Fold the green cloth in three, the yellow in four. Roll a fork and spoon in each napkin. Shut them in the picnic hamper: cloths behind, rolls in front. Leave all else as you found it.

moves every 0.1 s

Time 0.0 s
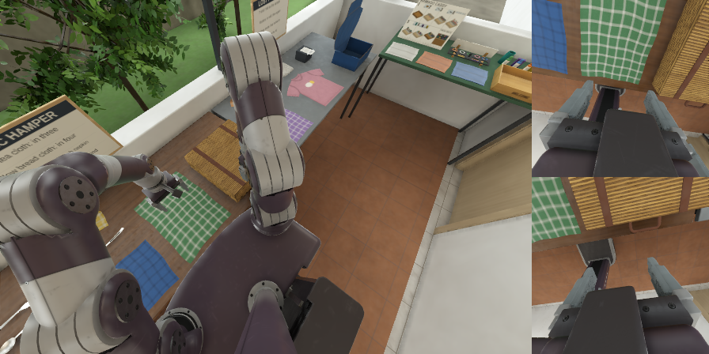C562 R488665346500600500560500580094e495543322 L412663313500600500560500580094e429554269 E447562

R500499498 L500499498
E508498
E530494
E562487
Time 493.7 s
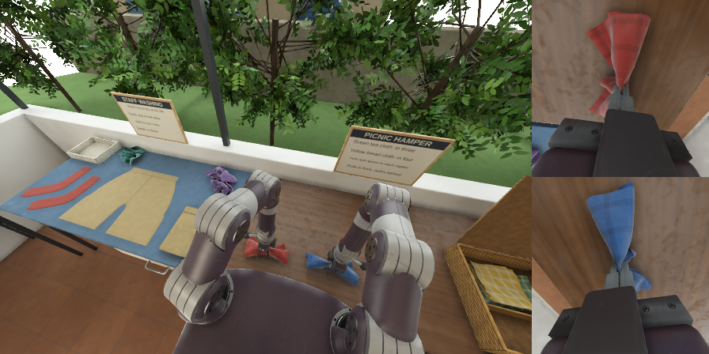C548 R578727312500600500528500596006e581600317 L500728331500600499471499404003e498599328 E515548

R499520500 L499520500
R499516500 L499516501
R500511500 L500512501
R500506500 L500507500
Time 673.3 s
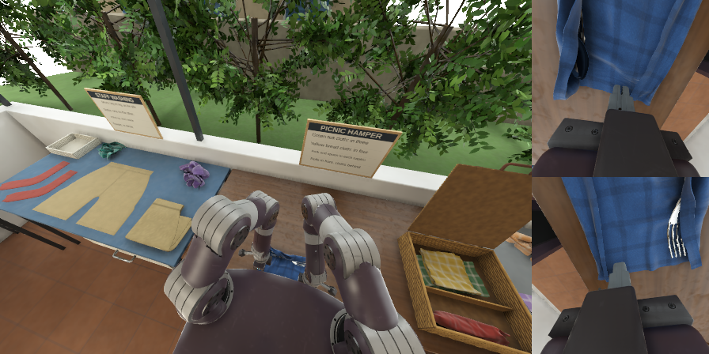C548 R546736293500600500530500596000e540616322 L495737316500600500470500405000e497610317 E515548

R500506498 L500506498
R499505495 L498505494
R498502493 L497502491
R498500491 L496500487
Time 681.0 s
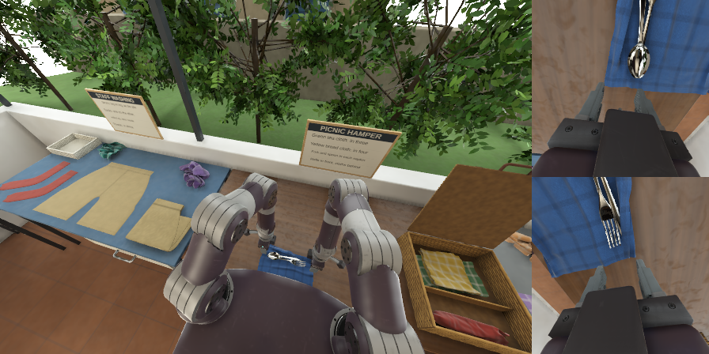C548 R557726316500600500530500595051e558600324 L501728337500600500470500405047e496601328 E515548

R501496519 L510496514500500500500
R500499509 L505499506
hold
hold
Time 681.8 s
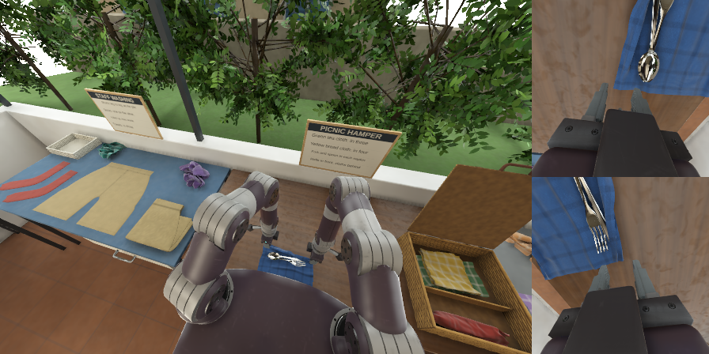C548 R558725321500600500530500595044e558599324 L503727340500600500470500405044e497601328 E515548

hold
hold
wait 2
R498506497500500500493 L498507499500500500492
R495513494500500500486 L496515499500500500484
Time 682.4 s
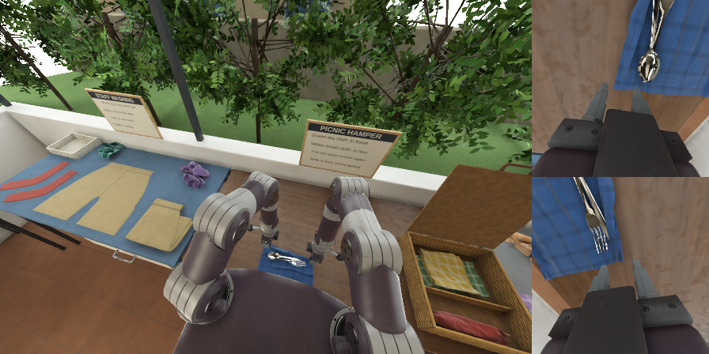C548 R557726321500600500530500595039e557600324 L503728340500600500470500405044e496602329 E515548

R494516492 L495519498
R495514493 L495517498
R497509495e498508502 L497510499e496511497
Re499504503
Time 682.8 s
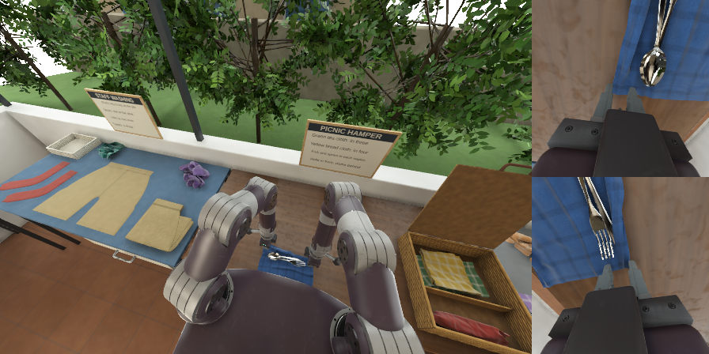C548 R555732318500600500530500595030e555606325 L501735340500600500470500405028e496608329 E515548

L500499499
hold
hold
hold
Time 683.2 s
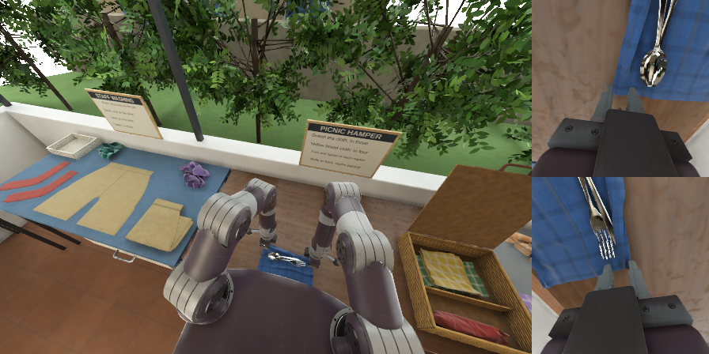C548 R555732318500600500530500595030e555607325 L501735340500600500470500405028e495609329 E515548

hold
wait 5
R500500499 L499501499
R500502499 L499503499
R499505498 L499506498
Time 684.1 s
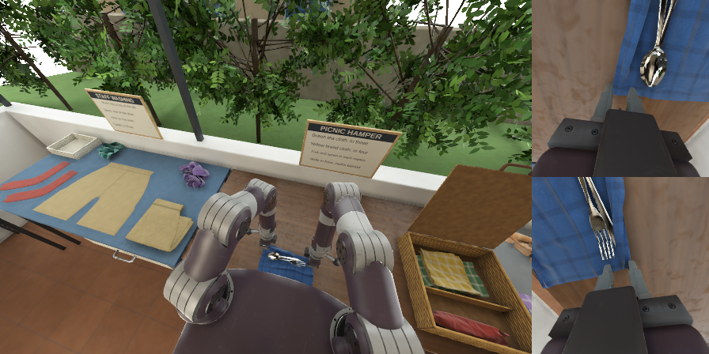C548 R555733318500600500530500595030e555607325 L501736340500600500470500405028e495609329 E515548

R499507498500500500496 L499508498
R499509498 L499509498
R500509498 L499508499
R500507498 L500505500
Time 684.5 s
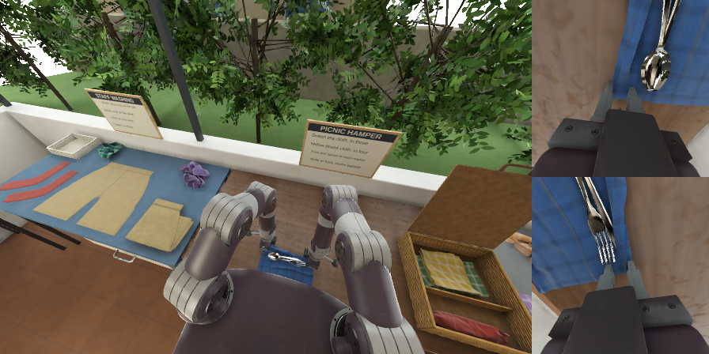C548 R555737318500600500530500595026e555611325 L501740339500600500470500405028e495613329 E515548

R500504498 L500503500
hold
hold
hold
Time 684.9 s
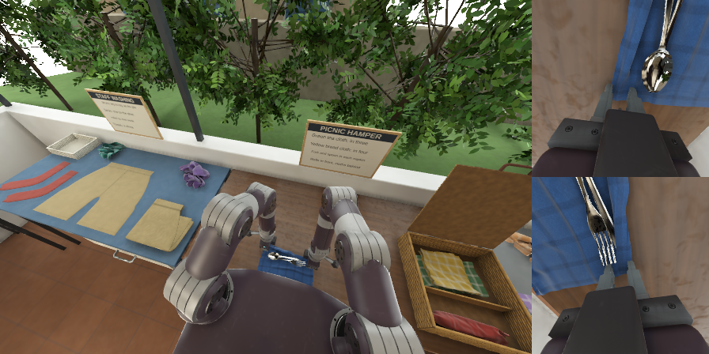C548 R555738318500600500530500595026e555612326 L501740340500600500470500405028e495614329 E515548

hold
R500499500500500500497 L500501499500500500496
hold
hold
hold
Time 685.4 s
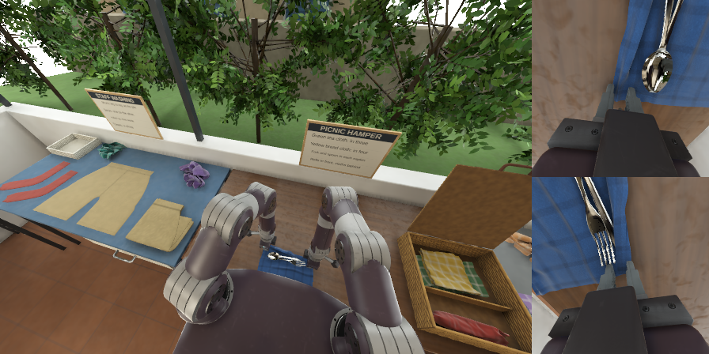C548 R555738318500600500530500595023e555612326 L501740340500600500470500405024e495614329 E515548

R499500499500500500496 L500501499501500500496
hold
L500501499500500500500
R500499499
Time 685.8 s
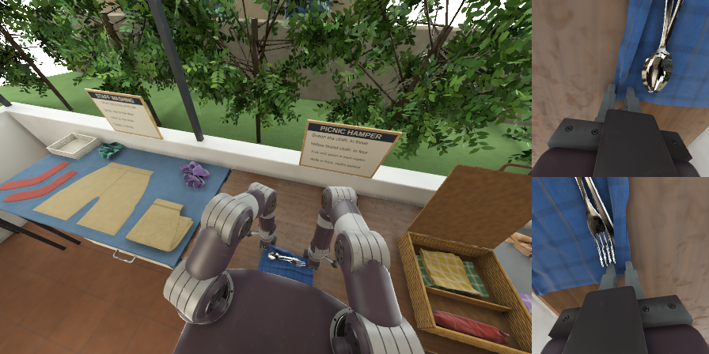C548 R555738318500600500530500595019e555612326 L501740340500600500470500405020e495614329 E515548

hold
hold
R500499499500500500497 L500501499500500500496
hold
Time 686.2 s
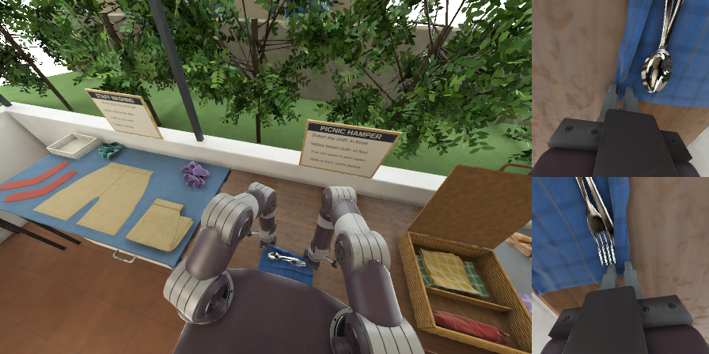C548 R555738318500600500530500595016e555612326 L501740340500600500470500404016e496614329 E515548

hold
hold
R500500500500500499497 L499501499500500500496
hold
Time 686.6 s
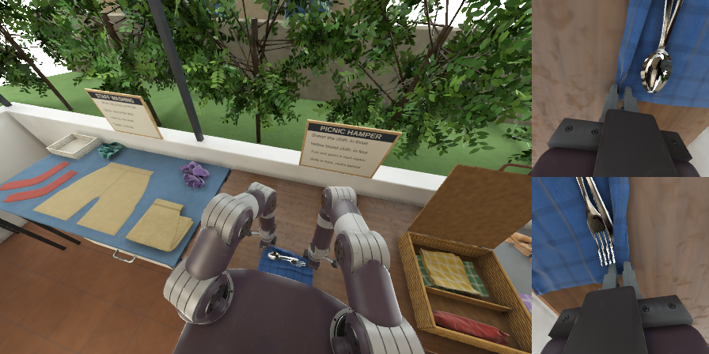C548 R555738318500600500530500595013e555612326 L501740340500600500470500405012e495614329 E515548

hold
R499499499
hold
R500499499500500500493 L500501499500500500494
R500499499500500500493 L500501499500500500494
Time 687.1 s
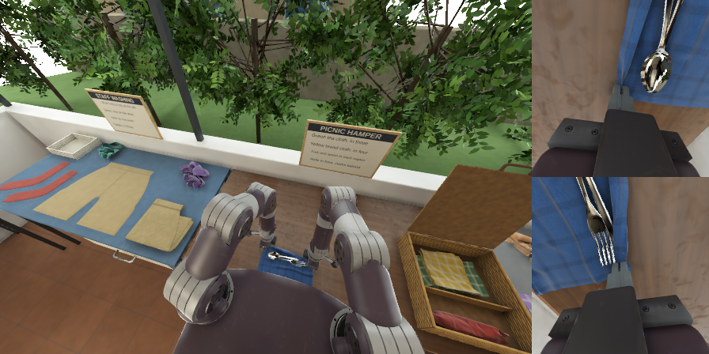C548 R555738318500600500530500595002e555612326 L501740340500600500470500405003e495614329 E515548

R500499499500500500495 L499501499500500500495
hold
hold
hold
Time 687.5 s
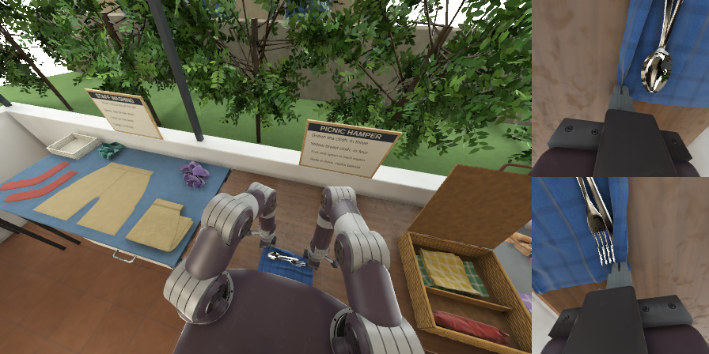C548 R555738318500600500530500595002e555612326 L501740340500600500470500405002e495614329 E515548

hold
hold
hold
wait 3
R500500501
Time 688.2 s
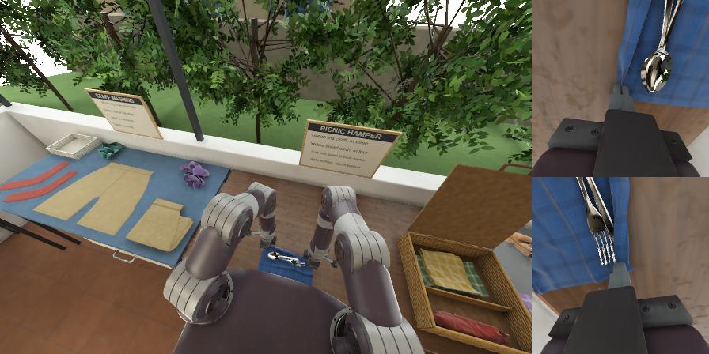C548 R555738318500600500530500595000e555612326 L501740340500600500470500405002e495614329 E515548

R500501502
R501501503
R501500505
R502500508
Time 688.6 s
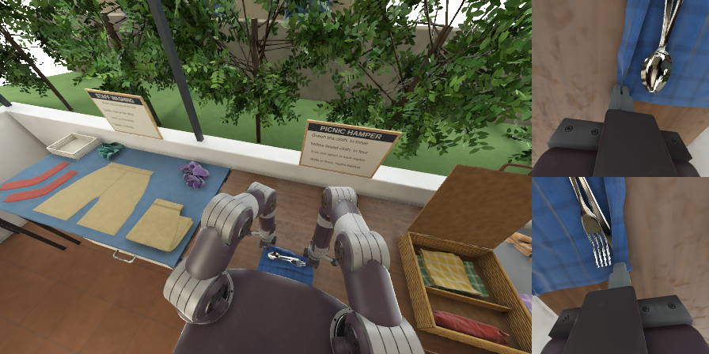C548 R556738320500600500530500595000e555612326 L501740340500600500470500405002e495614329 E515548

R503500510
R503499511
R503499512
R503500512
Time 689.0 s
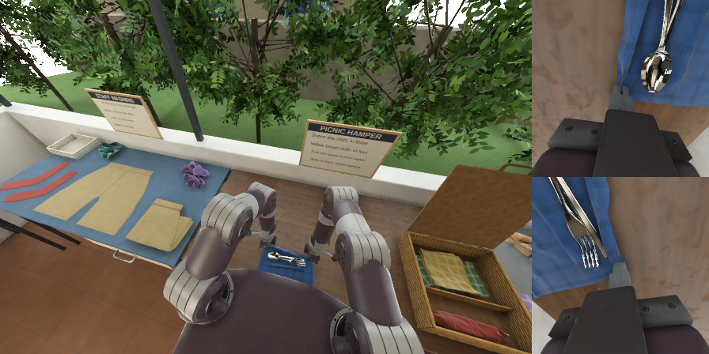C548 R557739325500600500530500595000e557612326 L501740340500600500470500405002e495614329 E515548

R503500511
R503499509
R502500507
R501500505
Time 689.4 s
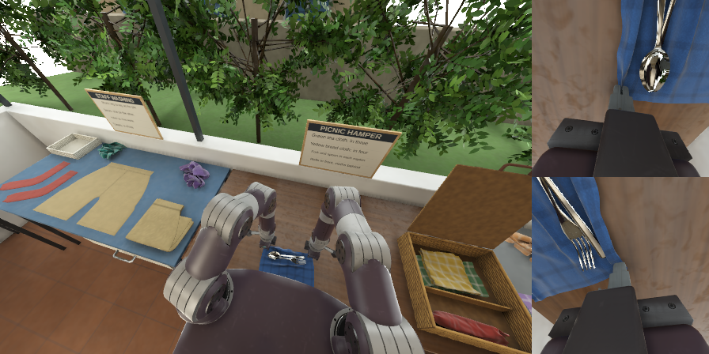C548 R558739329501600500530500595000e558612326 L501740340500600500470500405002e495614329 E515548

R501500503
hold
hold
hold
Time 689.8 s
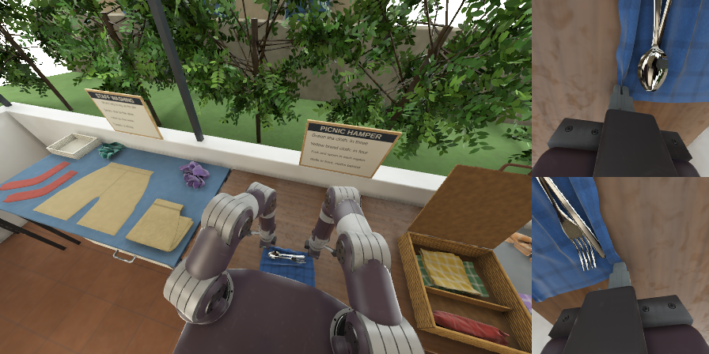C548 R559739329501600500530500595000e558612326 L501740340500600500470500405002e495614329 E515548

hold
hold
hold
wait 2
R500496499
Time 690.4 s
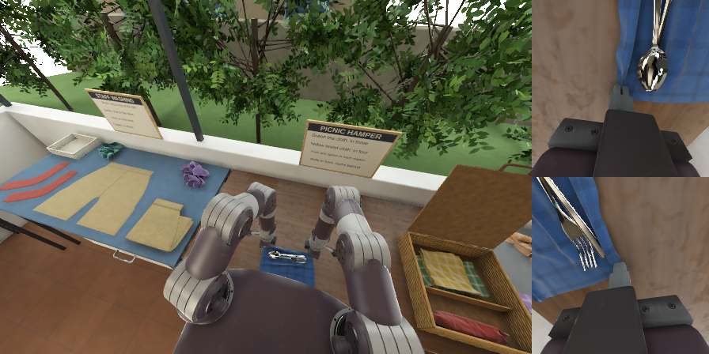C548 R559739329501600500530500595000e558612326 L501740340500600500470500405002e495614329 E515548

R500492499500500501522
R499486499
R499482498500500500528
R499484497
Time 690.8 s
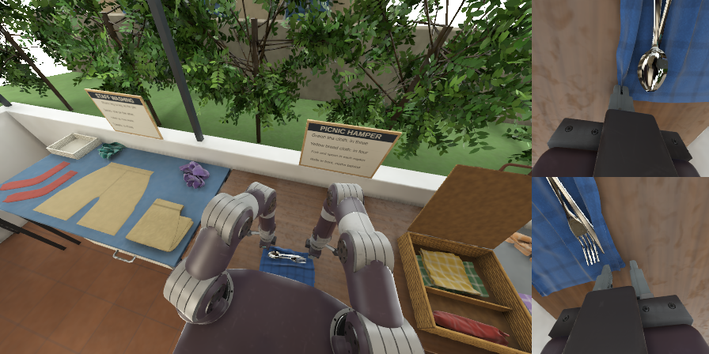C548 R559734329500600500530500595035e558607326 L501740340500600500470500405002e495614329 E515548

R499489497
hold
hold
hold
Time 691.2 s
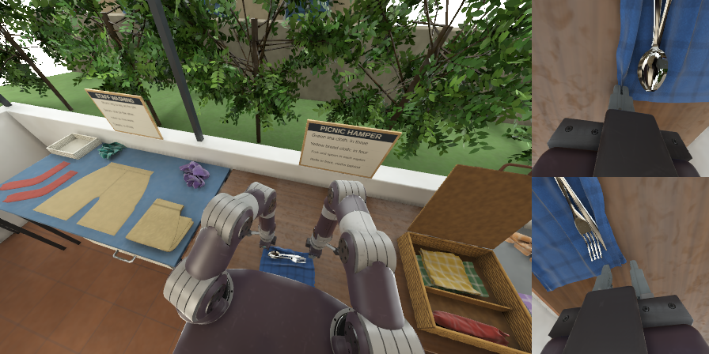C548 R558731328500600500530500595035e558605325 L501740340500600500470500405002e495614329 E515548

hold
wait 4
R498500493501500500495
R496501486
R494506480
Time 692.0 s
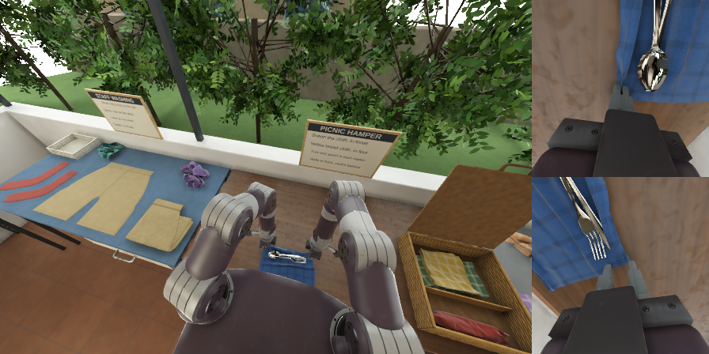C548 R558731326500600501530500595030e557605325 L501740340500600500470500405002e495614329 E515548

R493511477500500500487
R495514482
R497514490
R499511496
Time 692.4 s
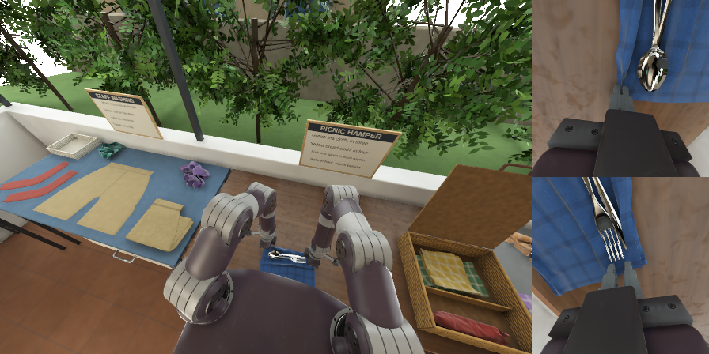C548 R556737319500600500530500595017e556611325 L501740340500600500470500405002e495614329 E515548

R499506498
hold
hold
hold
R501499501
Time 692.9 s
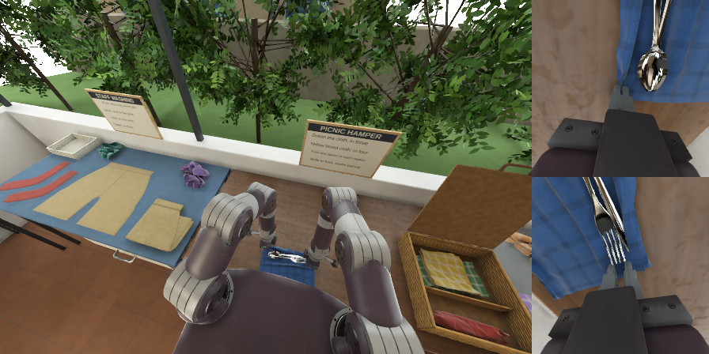C548 R556739319500600500530500595017e556613325 L501740340500600500470500405002e495614329 E515548

R501499502
R501499505
R501500507
R502500509
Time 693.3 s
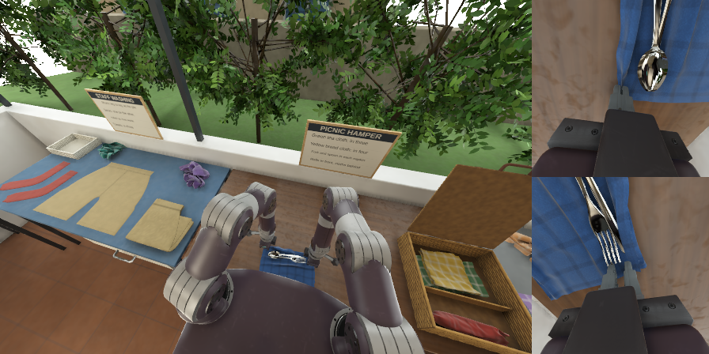C548 R556739321500600500530500595017e556612326 L501740340500600500470500405002e495614329 E515548

R502499510
R501499512
R501499512
R500499513
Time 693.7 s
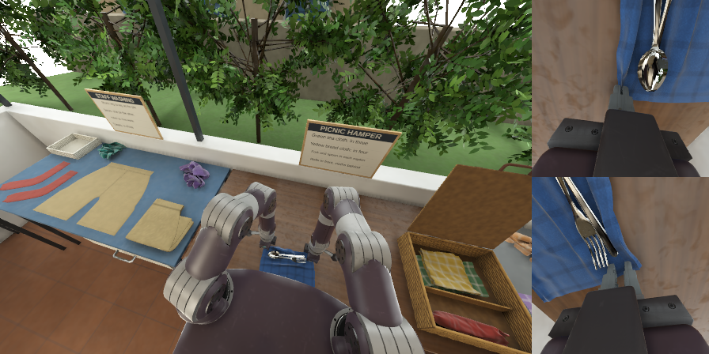C548 R557739326500600500530500595017e557612326 L501740340500600500470500405002e495614329 E515548

R498499513
R498500513
R499499512
R500499511
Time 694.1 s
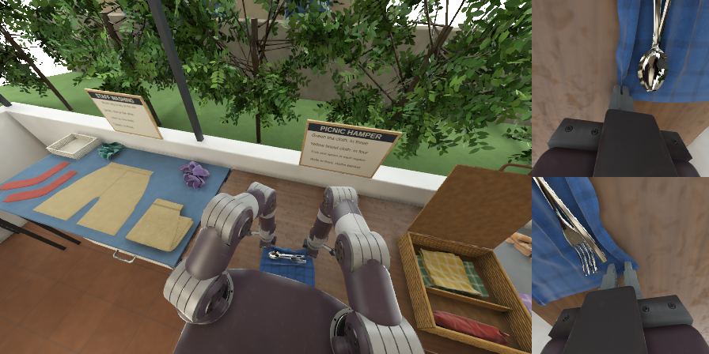C548 R557739331500600500530500595017e556612326 L501740340500600500470500405002e495614329 E515548

R500499508
R500500505500500500500
R500500503
hold
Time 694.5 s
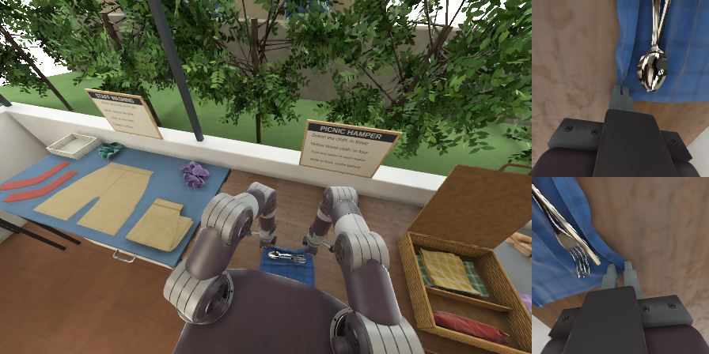C548 R557739334500600500530500595017e556613326 L501740340500600500470500405002e495614329 E515548

R500499500
hold
hold
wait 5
R499494499
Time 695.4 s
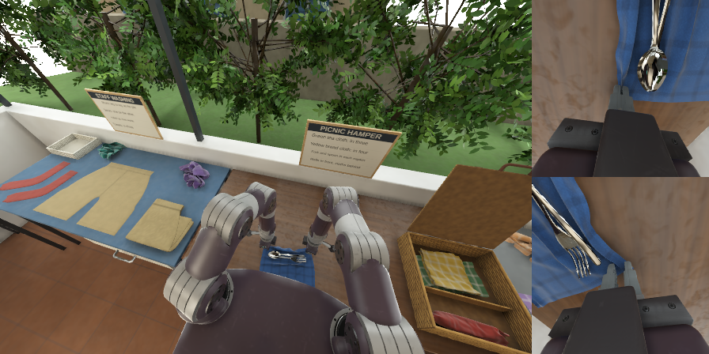C548 R557739334500600500530500595017e556613326 L501740340500600500470500405002e495614329 E515548

R499489499500500500514
R498486499
R497487500
R498492499
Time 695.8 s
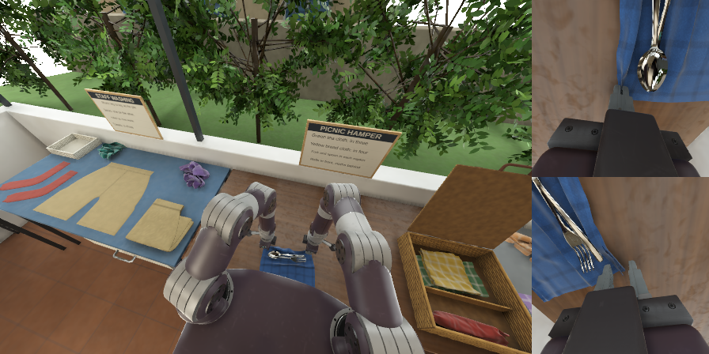C548 R556734334500600500530500595031e556608326 L501740340500600500470500405002e495614329 E515548

hold
hold
hold
R499499500
hold
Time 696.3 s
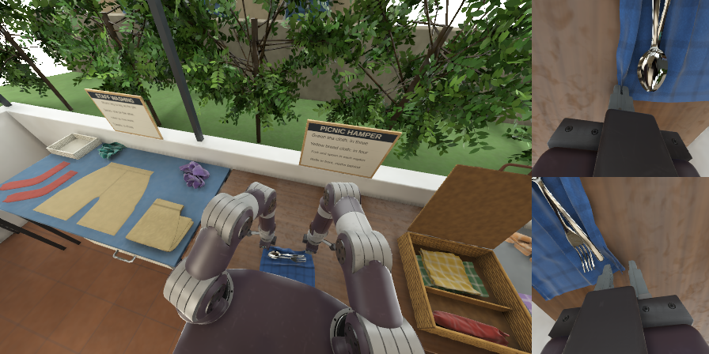C548 R556733334500600500530500595031e555607326 L501740340500600500470500405002e495614329 E515548

hold
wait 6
R500500499500497500500
R500501498500493500500
R499503498500488500500
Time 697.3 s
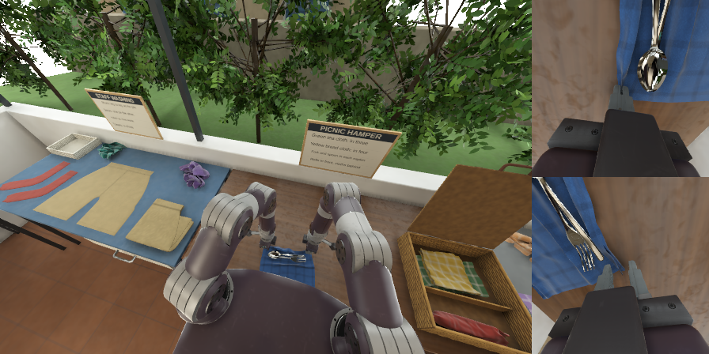C548 R556733334500600500525500597031e556607326 L501740340500600500470500405002e495614329 E515548

R499504498500484500500
R499506498500483500500
R499508498500484500500
R499508498500490500500
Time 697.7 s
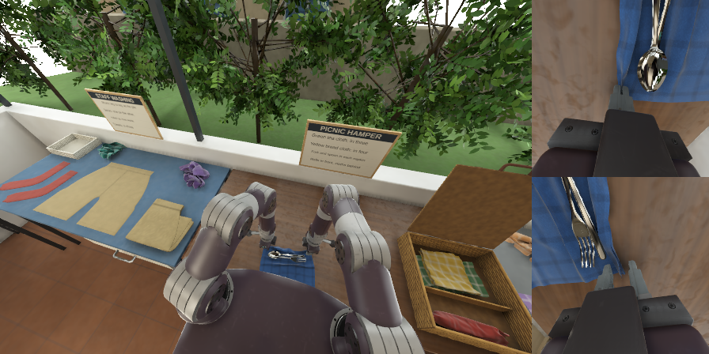C548 R556736333500600500503500600031e555610326 L501740340500600500470500405002e495614329 E515548

R500507499501496500497
R500506499
R500504499
hold
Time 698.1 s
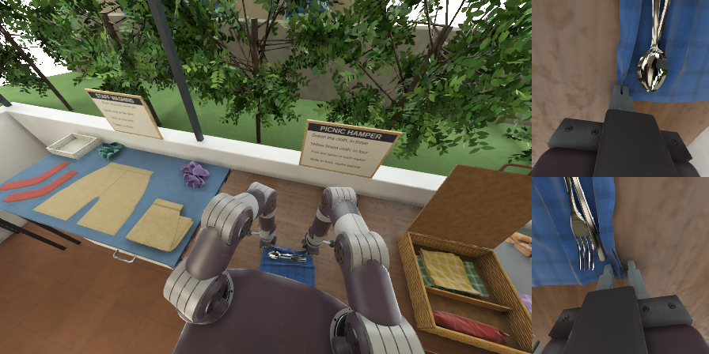C548 R556739333500600500499500600028e556613326 L501740340500600500470500405002e495614329 E515548

hold
R500500499500500499496
hold
hold
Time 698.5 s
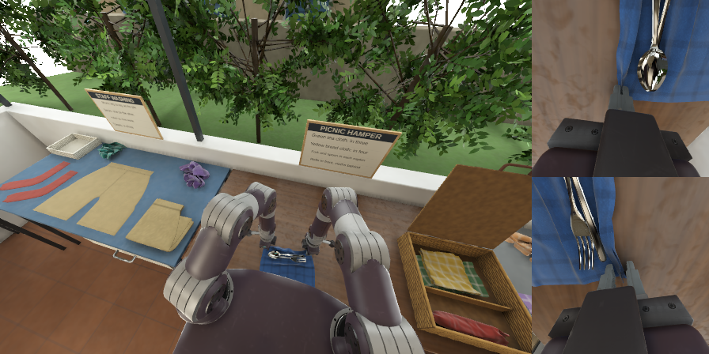C548 R556739333500600500499500600024e556613326 L501740340500600500470500405002e495614329 E515548

hold
R499500499500500500497
hold
R500500500500500500495
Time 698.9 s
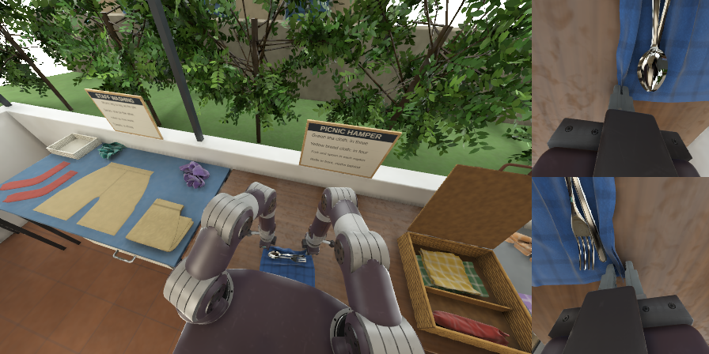C548 R556739333500600500499500600021e555613326 L501740340500600500470500405002e495614329 E515548

hold
hold
hold
R500500499501500500497
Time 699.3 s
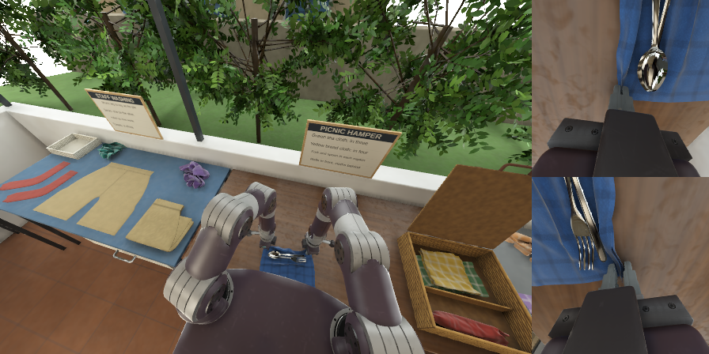C548 R556739333500600500499500600016e555613326 L501740340500600500470500405002e495614329 E515548

hold
hold
hold
R499500499500500500494
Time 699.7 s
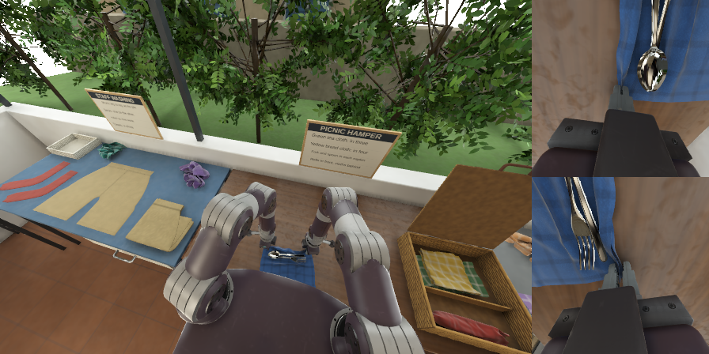C548 R556739333500600500499500600013e556613326 L501740340500600500470500405002e495614329 E515548

R499500499500500500494
R500500500500500500495
hold
hold
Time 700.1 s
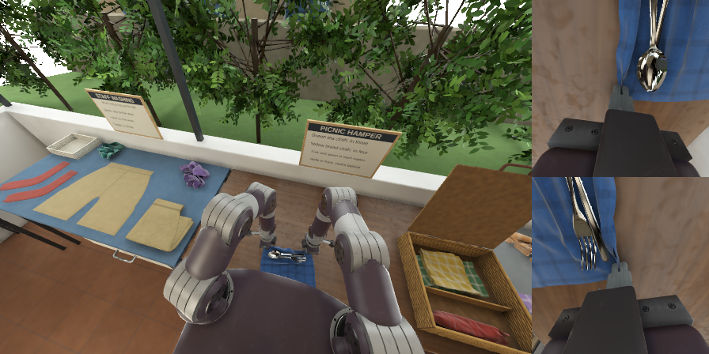C548 R556739333500600500499500600002e555613326 L501740340500600500470500405002e495614329 E515548

hold
R500499499500501500500 L500500499
R501498499 L500498499
R502495499500503500500 L500495500e497497495
R503493500500504500500 L500493502
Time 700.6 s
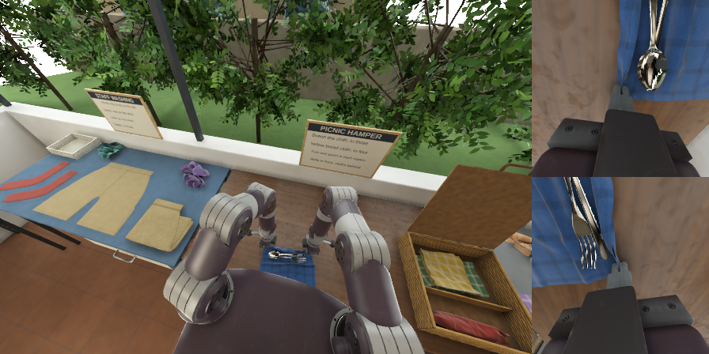C548 R556738333500600500502500600002e556612325 L501739340500600500470500405002e495613328 E515548

R504493501500507500500 L501493506
R506494502500509500500 L503494511
R508495505500510500500 L506495519
R509496507500511500500 L507496523
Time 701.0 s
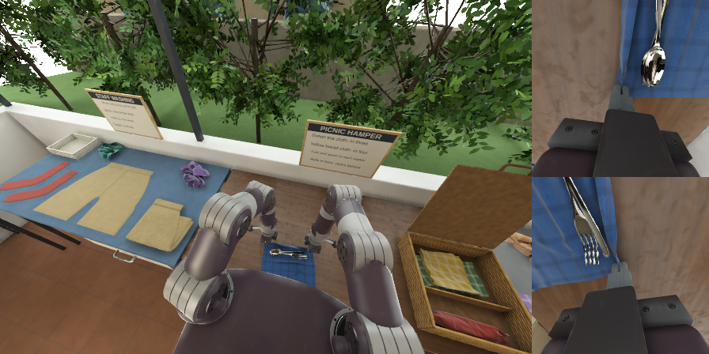C548 R559736335500600500515500599002e558610326 L503737346500600500470500405002e494612329 E515548

R508497508500511500500 L507497524501500500500
R507497509500509500500 L505498521
R505498508500507500500 L504498517
R504499506500506500500 L503498513
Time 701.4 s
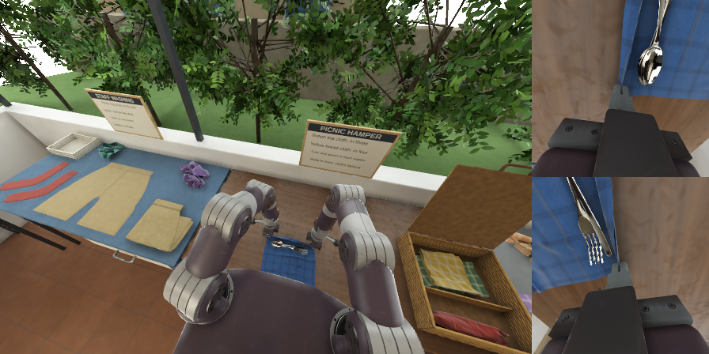C548 R562735339500600500527500596002e560610325 L505737354500600500470500405002e494613331 E515548

R503499504 L502498509
R503499502500502500500 L501499505
hold
hold
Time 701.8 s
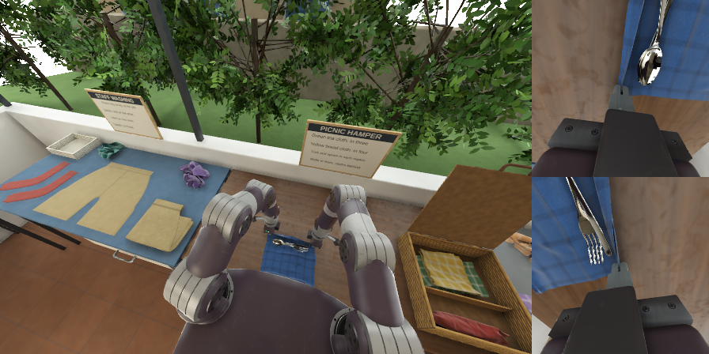C548 R563735340500600500530500595002e561610325 L506737357500600500470500405002e494614332 E515548

L499499499
hold
hold
hold
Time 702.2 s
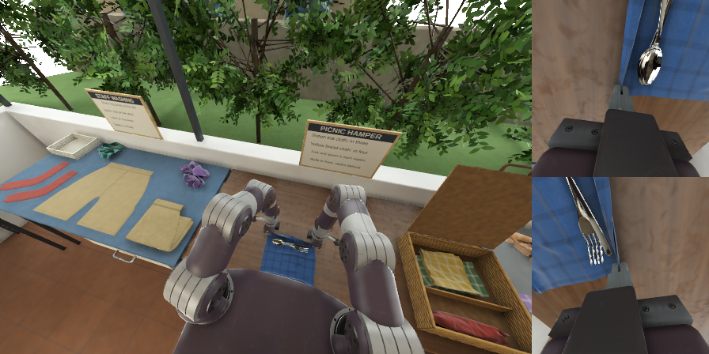C548 R563735340500600500530500595002e561610325 L506736357500600500470500405002e494614332 E515548

hold
hold
hold
hold
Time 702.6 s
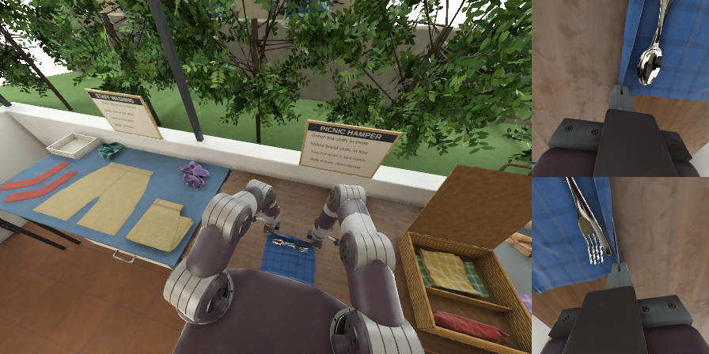C548 R563735340500600500530500595002e561610325 L506736357500600500470500405002e494614332 E515548

hold
hold
hold
hold
